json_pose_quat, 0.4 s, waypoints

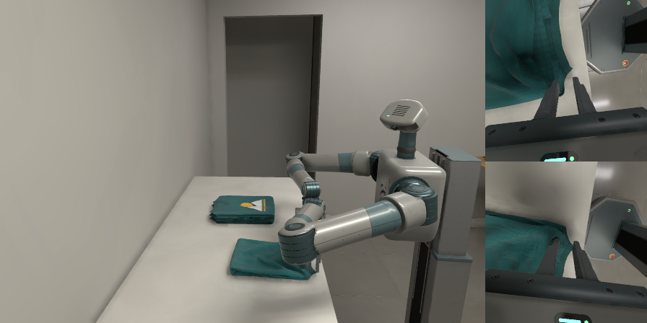R 390 -92 40, -1 3 -100, -100 0 1, 30. L 387 98 40, -1 -3 -100, -100 0 1, 30. Base. Camera 475 1343 819, 14 -95 -27, -99 -14 -1
{"right": {"position": [0.390, -0.092, 0.040], "rotation": [0.006, -0.707, 0.708, 0.014], "gripper": 0.030}, "left": {"position": [0.387, 0.098, 0.040], "rotation": [0.014, 0.708, -0.706, 0.005], "gripper": 0.030}, "base": [0.000, 0.000, 0.000]}

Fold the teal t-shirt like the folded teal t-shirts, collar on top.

{"right": {"position": [0.398, -0.092, 0.092], "rotation": [-0.001, -0.706, 0.708, 0.021], "gripper": 0.044}, "left": {"position": [0.396, 0.098, 0.093], "rotation": [0.020, 0.708, -0.706, -0.001], "gripper": 0.043}}
